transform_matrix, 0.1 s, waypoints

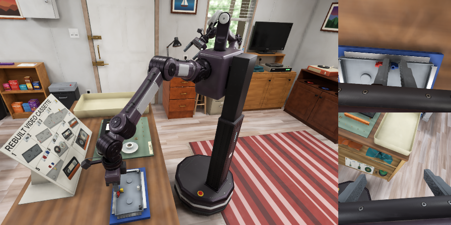R 324 -47 388, 40 59 -71, 92 -28 29, 110. L 12 825 40, 0 -1 -100, 79 -61 1, 20. Base. Camera -420 1036 642, 56 -66 -50, -75 -66 4
right matrix: 0.027 0.917 0.399 0.324 0.761 -0.277 0.586 -0.047 0.648 0.288 -0.705 0.388; gripper: 0.110
left matrix: 0.607 0.795 0.003 0.012 0.795 -0.607 -0.006 0.825 -0.003 0.006 -1.000 0.040; gripper: 0.020
base: 0.000 0.000 0.000

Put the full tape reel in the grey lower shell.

right matrix: 0.023 0.918 0.397 0.324 0.757 -0.275 0.593 -0.047 0.653 0.287 -0.701 0.385
left matrix: 0.598 0.801 0.000 0.015 0.801 -0.598 0.007 0.825 0.006 -0.004 -1.000 0.057; gripper: 0.060
base: 0.000 -0.001 -0.001
